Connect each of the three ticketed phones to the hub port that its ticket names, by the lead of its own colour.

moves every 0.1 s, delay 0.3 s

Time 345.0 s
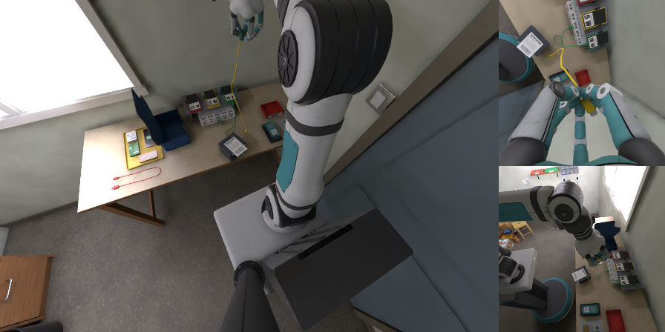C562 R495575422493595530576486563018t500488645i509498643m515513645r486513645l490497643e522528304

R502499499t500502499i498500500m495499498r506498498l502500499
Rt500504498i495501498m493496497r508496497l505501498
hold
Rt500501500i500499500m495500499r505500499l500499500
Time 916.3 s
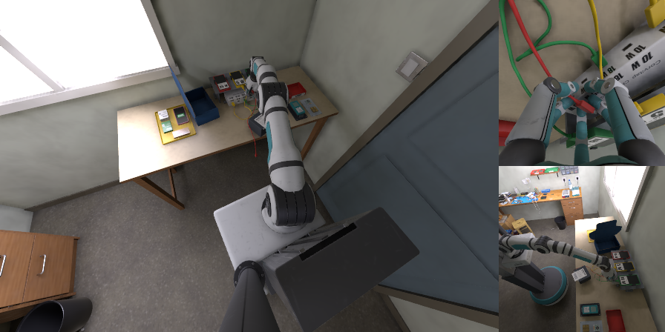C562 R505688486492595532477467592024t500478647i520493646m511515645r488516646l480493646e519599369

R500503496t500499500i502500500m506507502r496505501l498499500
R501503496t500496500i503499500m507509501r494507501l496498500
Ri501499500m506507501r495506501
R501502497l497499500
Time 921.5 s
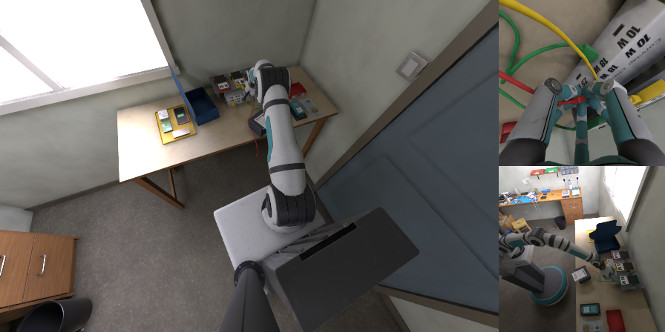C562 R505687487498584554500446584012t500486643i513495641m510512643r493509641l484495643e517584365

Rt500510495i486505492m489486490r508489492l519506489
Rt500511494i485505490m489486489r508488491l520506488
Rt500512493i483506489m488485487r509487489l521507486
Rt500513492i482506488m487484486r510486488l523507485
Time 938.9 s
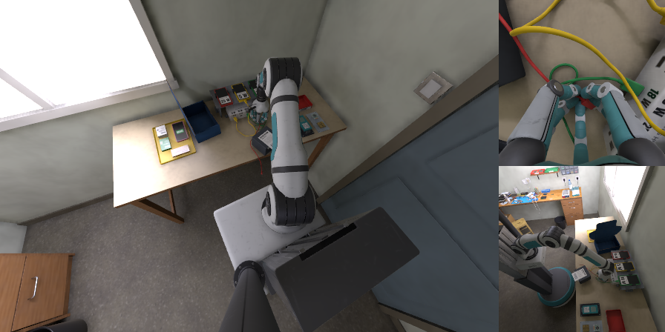C562 R514698437494599489521512597020t500485646i510497643m514511646r486514647l487496645e523576362

R499497499506493499500
R499496500508492499500
R498496500509491499500
R497496500509490500500
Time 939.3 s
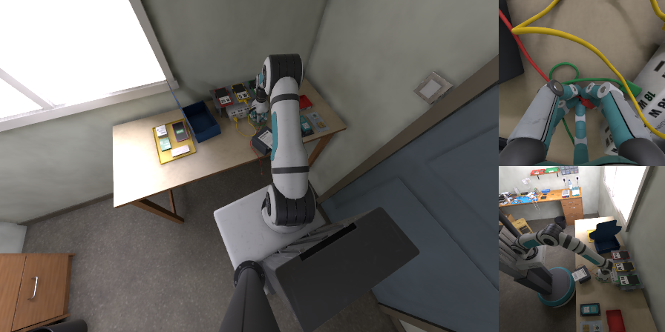C562 R514698437496600496513504599020t500485646i510497643m514511646r486514647l487496645e522572360

R496497501509489500500
R496497502509489500500
R497498502509490500500
R498498502506492500500
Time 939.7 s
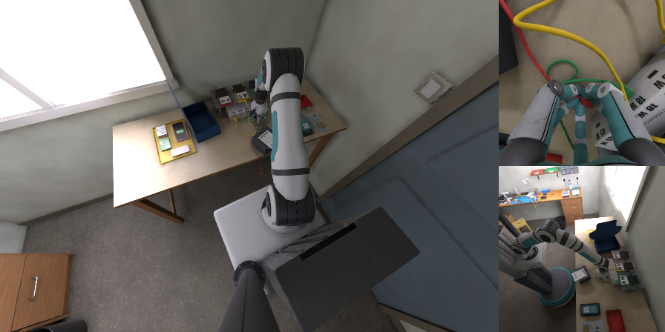C562 R512696438496600509498491600020t500485646i510497643m514511646r486514647l487496645e521566356

R498498502504494501500
R499499503502495501500
R500499502
R500499501500498500500
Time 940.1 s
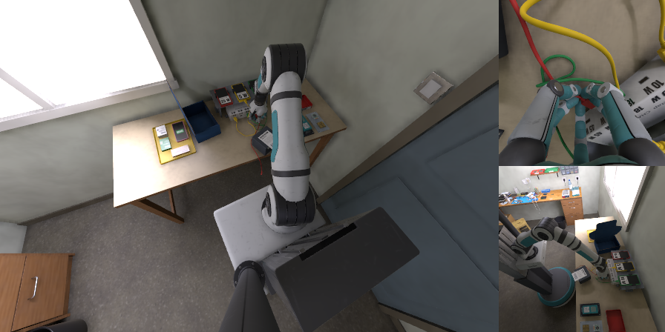C562 R511696440494598518486482597020t500485646i510497643m514511646r486514647l487496645e521564355

hold
hold
hold
hold
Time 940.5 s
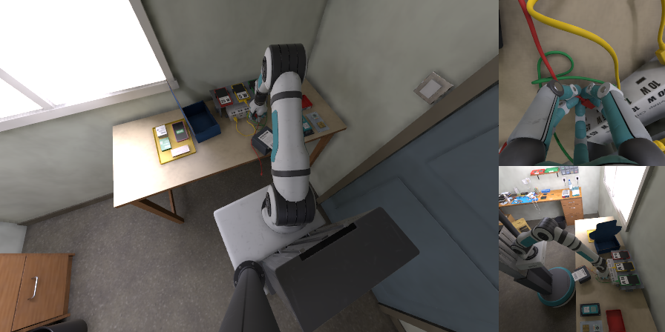C562 R511696441493598518482481597020t500485646i510497643m514511646r486514647l487496645e521564355

hold
hold
R500499501502500500500
hold
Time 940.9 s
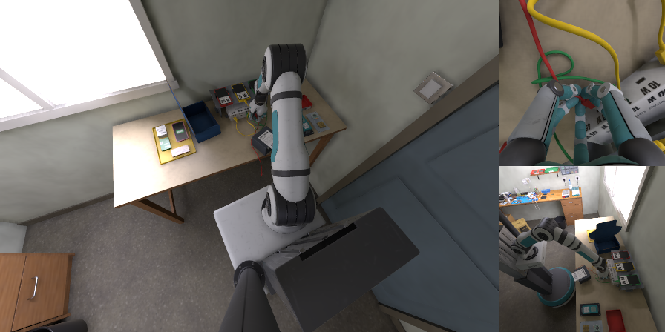C562 R511696441493598518482481597020t500485646i510497643m514511646r486514647l487496645e521564355

R499499501502501499500
R499500502503501499500
R499500502503501499500
R499499501502501499500
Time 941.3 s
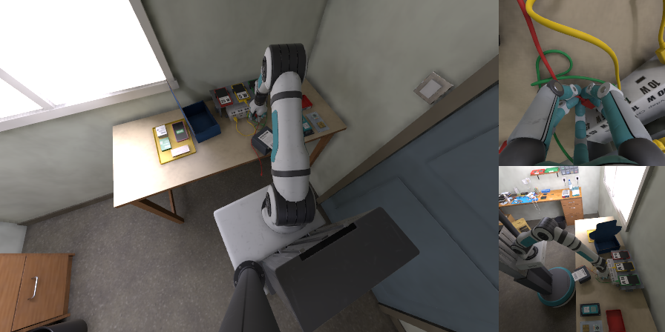C562 R511696441494598520483479596020t500485646i510497643m514511646r486514647l487496645e521564355

hold
R500499500
hold
hold
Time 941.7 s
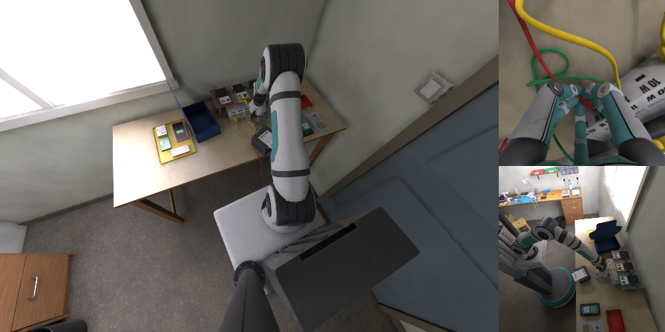C562 R510696442495597523484476596020t500485646i510497643m514511646r486514647l487496645e520564355

hold
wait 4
R499499500
hold
R499499501
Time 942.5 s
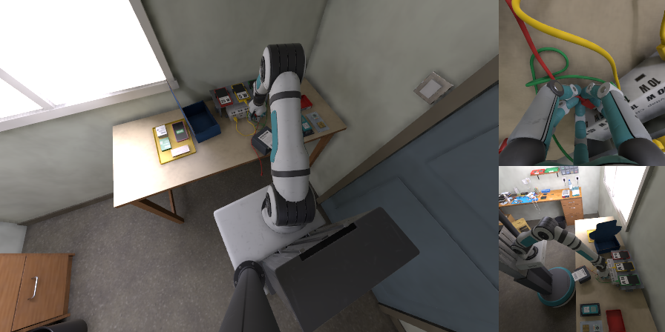C562 R510696442495597523484476596020t500485646i510497643m514511646r486514647l487496645e520564355

hold
R500499501
hold
hold
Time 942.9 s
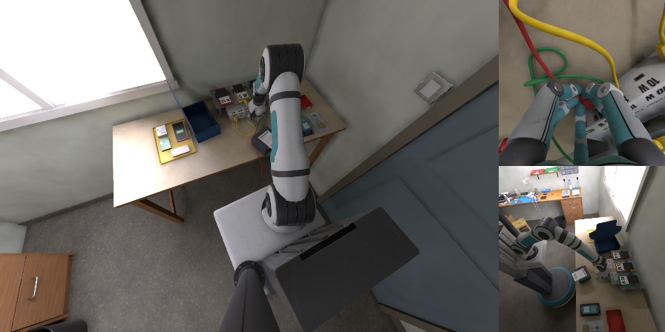C562 R510696443495597523484477596020t500485646i510497643m514511646r486514647l487496645e520564355

hold
hold
hold
R500498499
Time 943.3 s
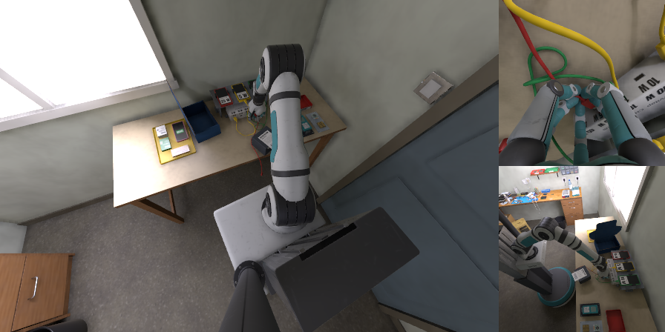C562 R510696443495597523484477596020t500484646i510497643m514511646r486514647l487496645e520564355

hold
R501499499
hold
R501499499
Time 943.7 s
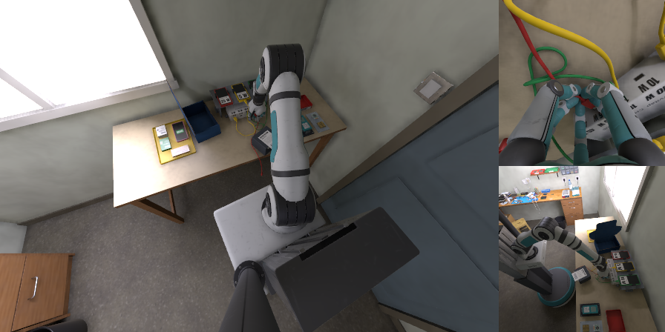C562 R510696443495597523484476596020t500484646i510497643m514511646r486514647l487496645e520564355

hold
R500499500
hold
R500499501
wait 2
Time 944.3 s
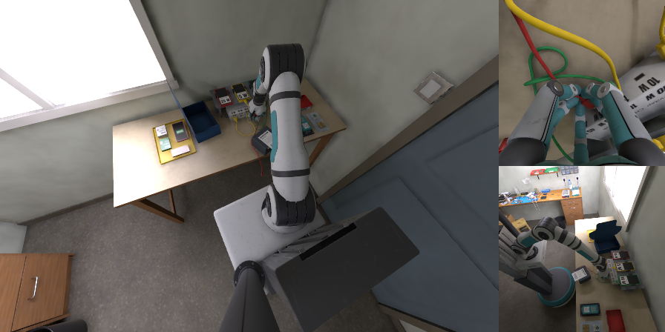C562 R510696443495597523484476596020t500484646i510497643m514511646r486514647l487496645e520564355

hold
hold
hold
R499498501501500500500t500505497i496502498m489494495r510492494l506502496
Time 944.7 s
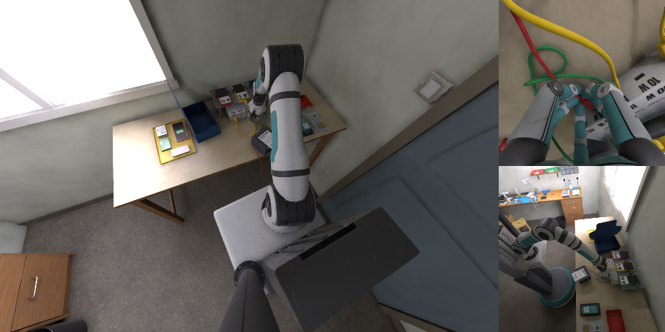C562 R510696443495597523484477596020t500484646i510497643m514511646r486514647l487496645e520564355

R499498502502500500500t500508496i493503496m487491493r512489492l510503495
R499498503502500500500l510504495
R499498503502500500500
R499499503502500500500m487493493
R499498504502500500500i495502497
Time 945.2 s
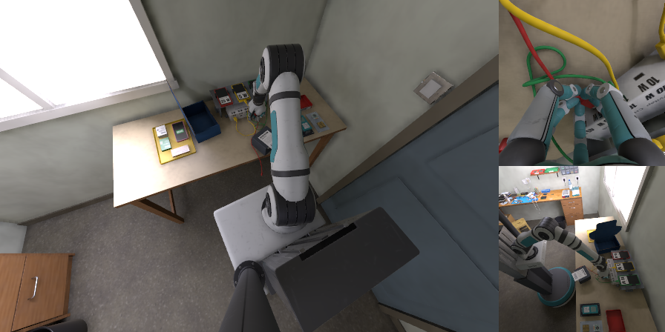C562 R510696443495597524484476596018t500485645i507497642m514509646r486512647l488496644e520564355

R499498504502500500500
R499498504503500500500
R498498504l509504495
R498497505502500501500t500508496
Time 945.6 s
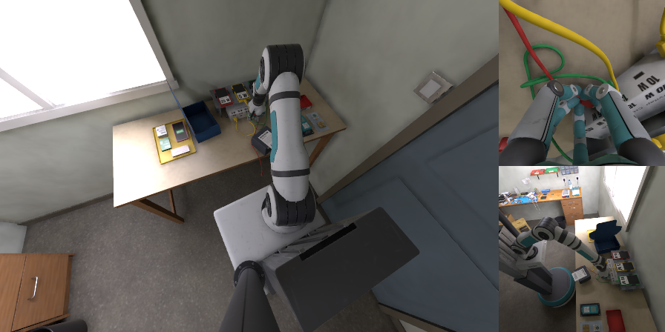C562 R509696444495596526484474595016t500486645i507496642m514508646r486511646l489496644e520564355

R498497506502500501500r513492493
R498497506503500500500
hold
hold
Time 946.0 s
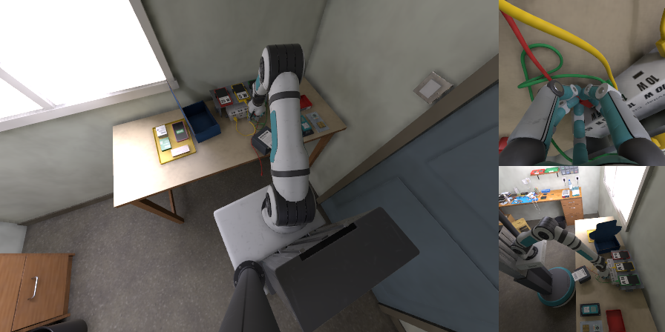C562 R509696445495596528484472595016t500485645i506496642m514507646r486510646l489495645e520564356

hold
R499497506t500511494i491505494m485491490r516489490l513506491
R498496507502500501500t500512493m484490489r516489488l514506490
R498496507503500501500i490506493
R498496508r516489489
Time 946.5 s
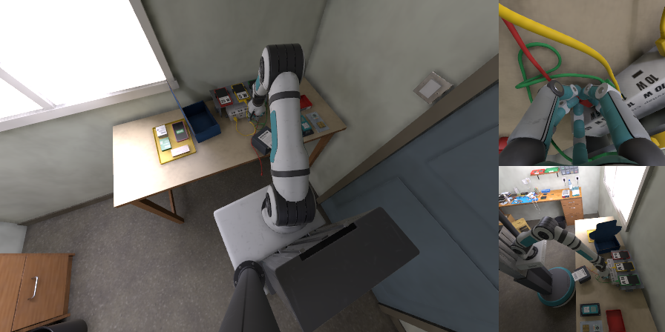C562 R509696445495596529484470594015t500485645i506495642m513507645r486509646l489495645e520564356

R498495508503500500500
R497495509
R497495509
R497496510503500500500l515507491
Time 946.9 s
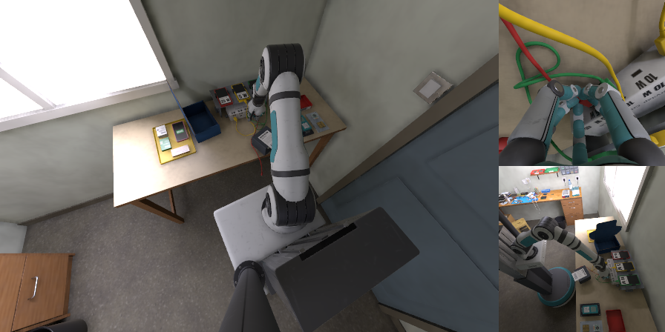C562 R509696446494595530484469594014t500486645i506495641m513505645r485507645l489495644e520564356

R497495511i491507494
R497495511503500501500
R497495510503500501500
R497494510503500500500
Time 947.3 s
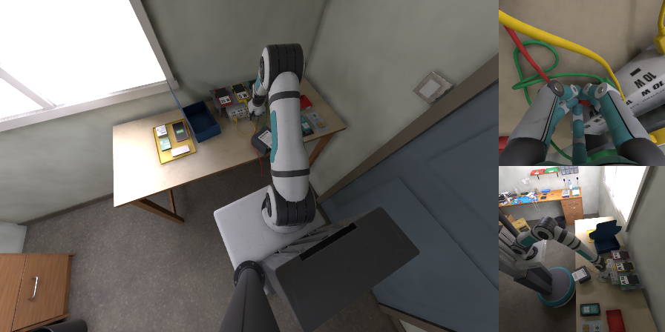C562 R508696447494595532484467593014t500486645i506495641m513505645r485507645l489494644e519564356

hold
hold
hold
R496494511
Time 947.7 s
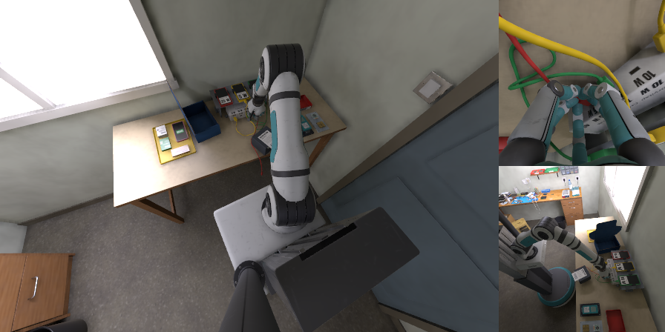C562 R508696447494594533484467593014t500486645i506494641m513505644r485507645l489494644e519564356

R496494512
R496494513
R496494513503500500500
hold
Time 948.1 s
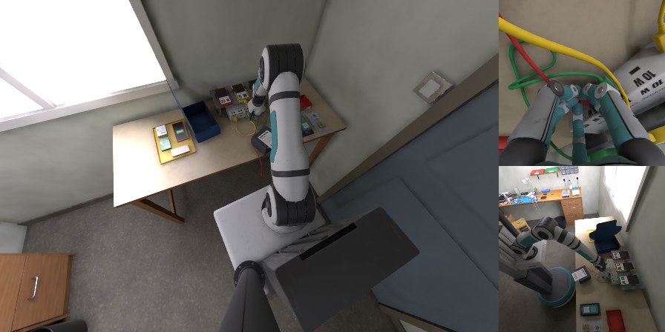C562 R508696447494594533484467593014t500485645i505494641m512504644r485507645l489494644e519564356

Rr517491490
hold
hold
R496494511502500500500t500511494i492507495m486494492r516492491l513508492
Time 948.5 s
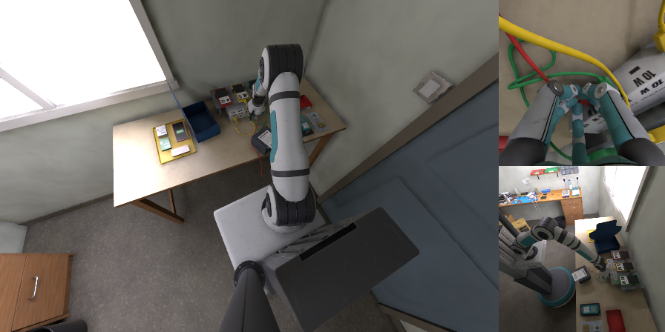C562 R508696448494594533484466593014t500485645i505493641m512504644r485506645l489493644e519564356

R497495509501500500500i494507496m487495493r515493492l512507493
R498496507t500510495m487496493r515494492
R499496504501501500500l511507493
R499497502500501500500t500509495i495506497m488496494r514495493l511506494
R500498501499500499500m488496494l510506494
R500498499t500508496i496505498m488496494
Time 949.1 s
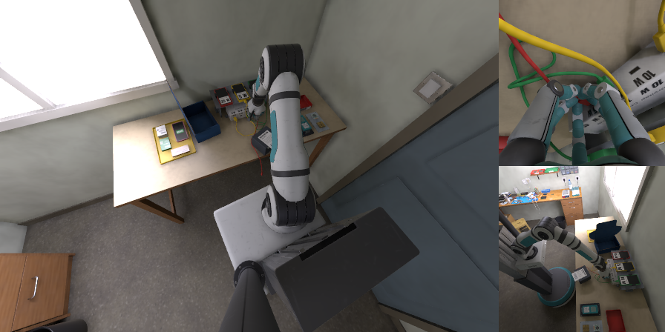C562 R508696447494594532484467593014t500485646i505494641m513504644r485507645l489494644e520564356

R501499498499500500500
R502499496499500500500
R502500494499500500500
R502501493498500500500
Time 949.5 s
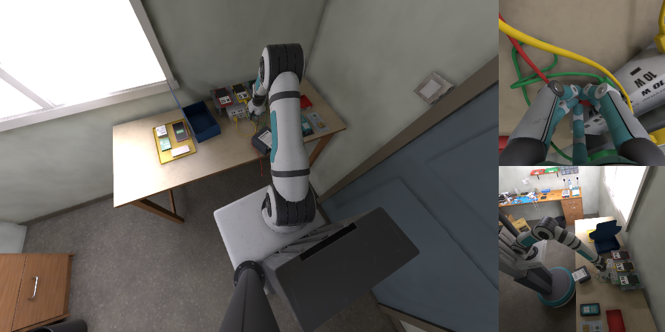C562 R509696446495595531484468594014t500486645i506495641m513506645r485509646l489495644e520564355

R503501492
hold
R502500493499500499500
Rl510501495
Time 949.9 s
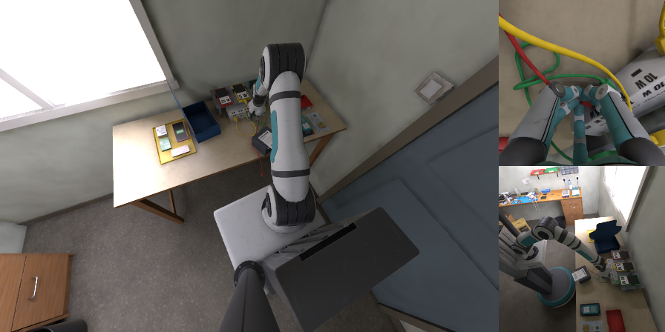C562 R509696445494595529484470594015t500488645i506498642m513508646r485511647l489498644e520563354

hold
Rt500505497
hold
R502501494m489490493r512489492
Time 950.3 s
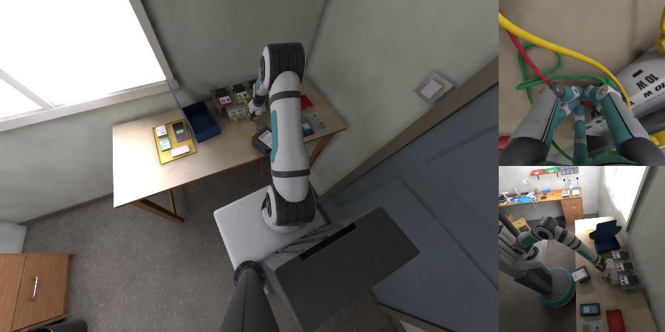C562 R510696444495595530484470594015t500489644i506499641m513509646r486512647l489499644e520563354

R501500496t500499499i502498500m493496495r508494494l503498497
R501499497t500489501i514494504m500506499r501504498l491495501
R500499498t500482502i522492505m506514500r496511500l483492502
R500499499t500482502i521493505m506515501r496512500l481492503
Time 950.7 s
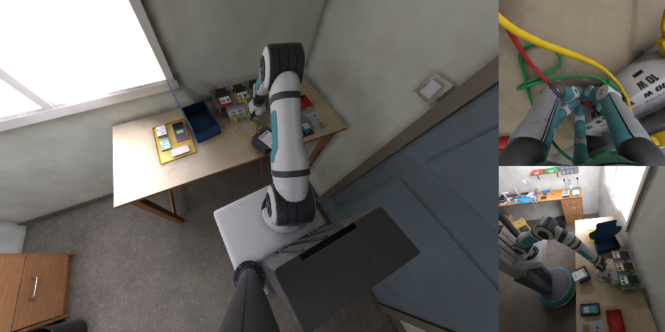C562 R510696444495595529484470594016t500488645i506499642m514509646r486512647l489499644e520563354

Rt500486501m505515501r496512500l487495502
R500498501t500491500i509497501m505515502r498506500l494498501
R499498500t500494500i508497501m505517502r499502500
R499497500i508496502m505518504
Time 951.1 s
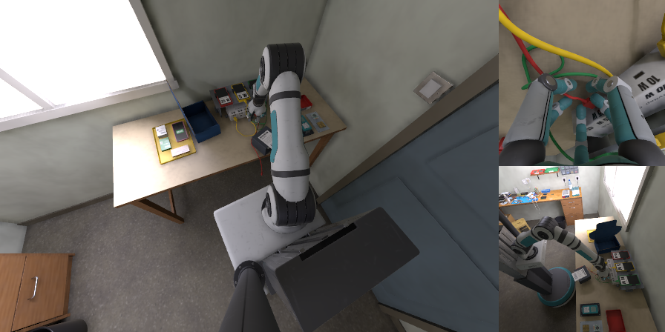C562 R510696444495596528484471594037t500471646i523493645m517515644r483522646l473492646e520564355

R499497500t500503499i496499499m497505501r503495498l506502497
R499497500t500514496i484503494m490493496r510486493l517506492
R500497499t500523491i472507485m483482487r517476485l528509484
R501498498t500523489i472508482m482479483r517476483l528509483
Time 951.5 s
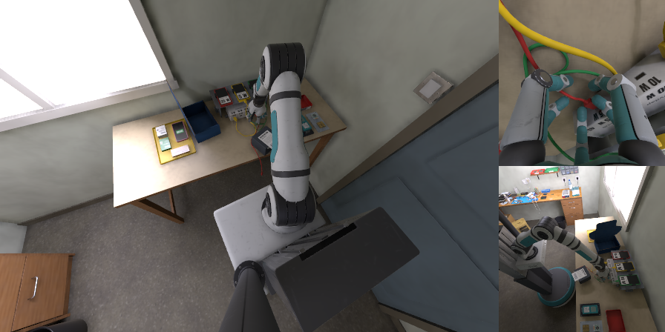C562 R510696444495596528483471594045t500465646i527493645m517518644r482525646l471491646e520563355

Rt500492504i516495506m505513505r496508504l485495507
Rt500482509i526492513m510520509r492518509l475491512
Rt500480509i530492513m509517508r491516508l471490512
Rt500492503i513496505m505512504r494513505l485494505
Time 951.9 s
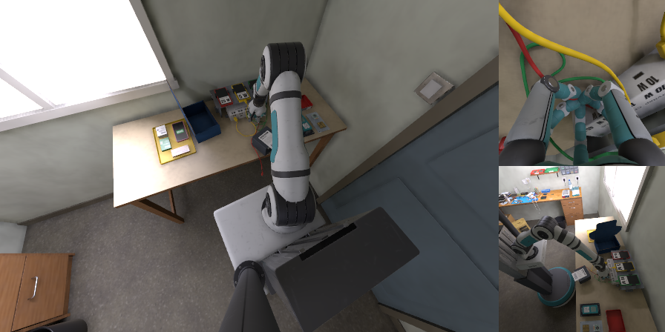C562 R510696443495596529484471594013t500483640i505497635m511508639r491509638l490497637e520563354

Rt500497501i506499501m503508502r498504501l499499500
Ri504499501m502509502r500501501l505502499
Rt500500499m502509502r501499500l505502499
Rt500501499m502510502l503501499
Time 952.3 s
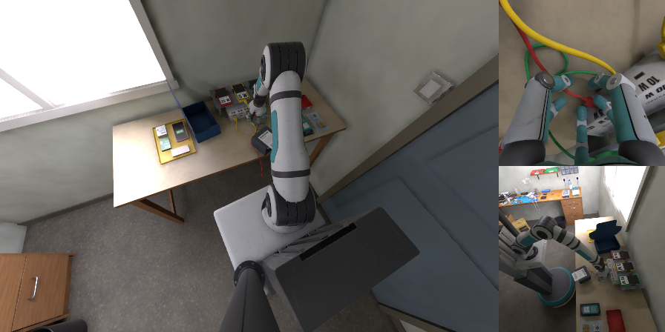C562 R510696443495596529484471594047t500466648i528491646m518521646r481526647l465488648e520563354

Rt500503499i502499501m500506501r501498499l503501499
R499500500t500503499i499500500m498501500r502497499l504501499
R499501499t500506498i494501498m495496498r505493497l508503497
R498501499t500507497i492502497m494494497r506492496l510503496
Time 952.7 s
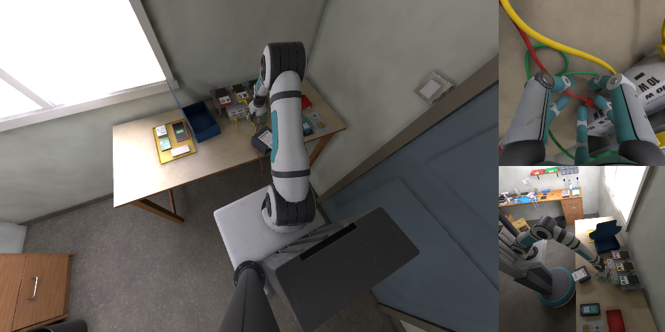C562 R510696443495596529483471594045t500468647i528492646m518522646r482525647l470490647e520563354

R499502500499499500500t500506498i493502497m495494497r505493497
R499501501t500504499m496495498l505502498
R500500501500499500500r504495498l503501499
R500500501t500502500i498501500r505496498
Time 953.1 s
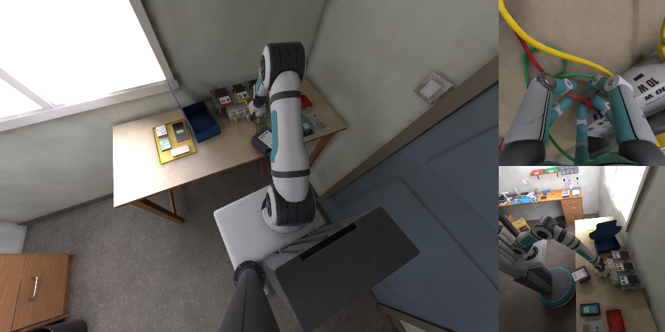C562 R510696443494596529483471594033t500475644i521493644m514518644r485520645l479493644e520563354

R500500501i498501500m496498499l502501500
R500500501t500502500i498501500m496498499
R500500501i498501500m496498499r505497499l502501500
R500499502t500502500i498501500
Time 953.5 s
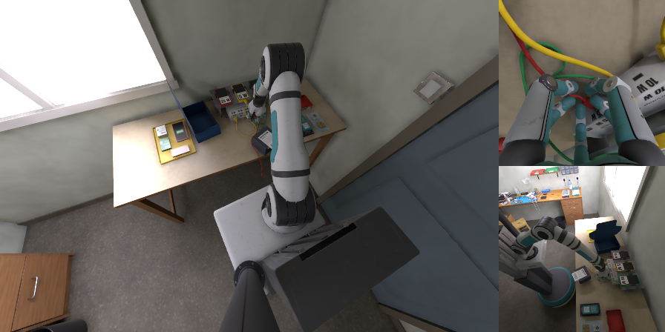C562 R509696444494596529482471594028t500477644i519494643m514515644r485517644l482494643e520563355

R500499502m495498499r506497499l502500500
R500499502t500502500i498501500l502500500
R499499502t500502499r506497498
Rt500502499i498501499m494499498l502501499
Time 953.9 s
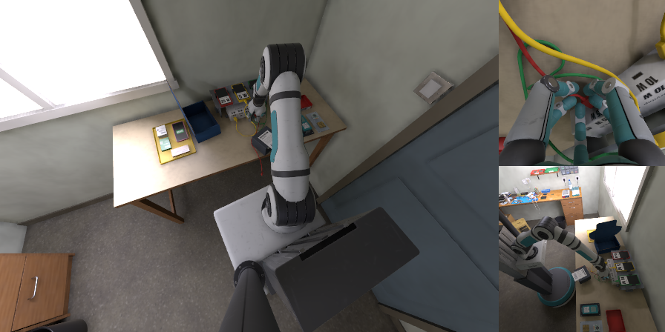C562 R509696445494596529482471594025t500479644i517494643m514513644r485515644l484495643e520564355

R500500502t500503499r507498498
Rt500502500
Ri499500500l501500500
Rt500502499m494500499
Ri499500500r507498498l501500500
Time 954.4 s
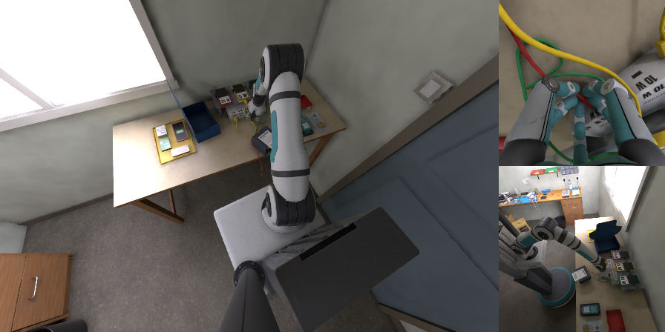C562 R509696445494596529482471594021t500480645i514495643m513510643r485512644l486496642e520564355

Rt500503499i499501500
hold
hold
Ri499501499m494500498l501501500
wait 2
Ri499501500l501500500
Rr508498498
hold
Rt500503499i499501500m493499499l501500500
R499499501t500507497i494502497m490495496r511493495l506502497
R499499502500500500500t500508496i492503495m489493494r512492493l507502496
R499499503501500500500t500508496r513492493l507502496
Rm489494494l506502497
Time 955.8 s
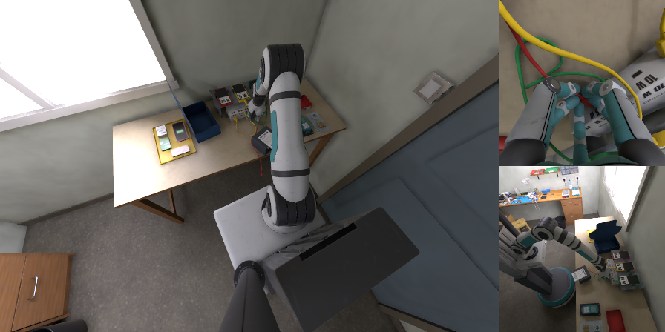C562 R509696445494596529482471594019t500482644i512496642m513509644r485511644l489496642e520564355

R498499503501500500500t500505498i501501501m490497496r510496496l501501499
R498499504t500501500i507499504m493502499r507501499l496499502
R498499504501500500500
R497499505502500500500i506500504l497500502
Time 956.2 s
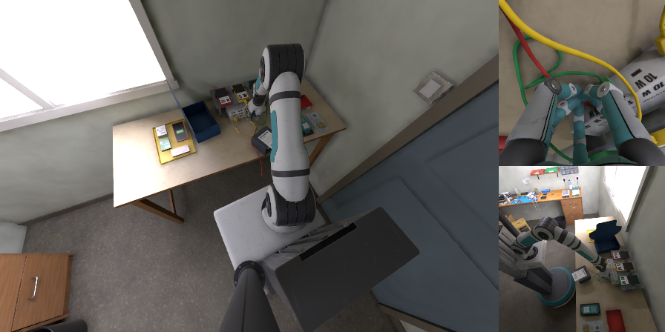C562 R509696446494595530482469593016t500483644i506496639m513507643r486509644l492496641e520564355

R497498506
R497498506t500504499i501502501m493501499r509500498l500501501
R497498507502500500500t500503499i501502501m494503500r508501499l499501501
R497498507m494503500
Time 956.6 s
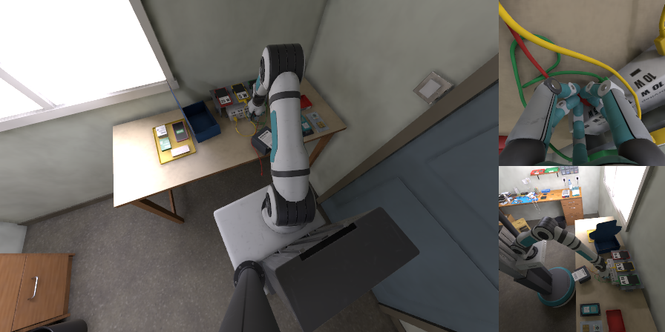C562 R508696447494595531482468593017t500481645i510494642m513507643r485509644l489496642e520564356

R497498507t500504498l500501500
R497498507i501503500m494503499r509500498
hold
hold
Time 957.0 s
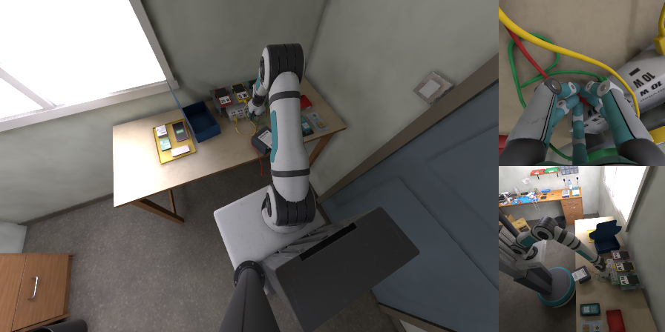C562 R508695447494594532482467593017t500481646i510493643m512505643r485508644l489495643e520564356

R497498508
R497497509502501500500r509501499
R496497509
R496496510
R496496511l501503500
R496496511502500501500
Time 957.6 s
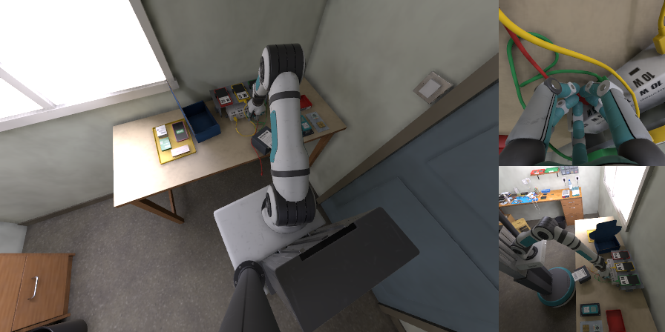C562 R508695447494594533482466592017t500481646i510493643m512505643r485508644l489494643e519564356

R496496512
R496496512i501505500
R496496512
hold
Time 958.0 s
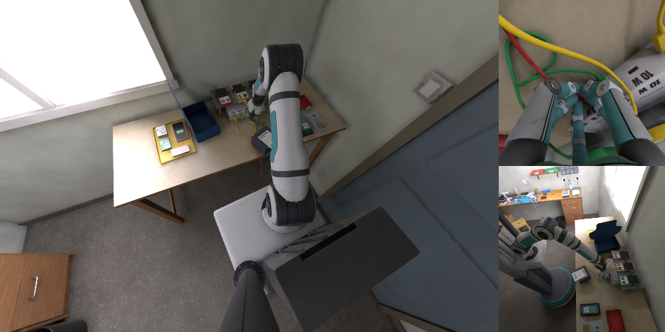C562 R508695448493594534482466592016t500480646i510492643m511503642r485507644l488492644e519564356

Rm495506501
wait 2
R497498508501500500500
R499499504500500499500i500503500m497505501r507500498l502504499
R500500501498500499500t500502498i504502501m499509501r505504499l498503500
R501501498497501499500t500495500i512499503m504515503r500510501l490500502
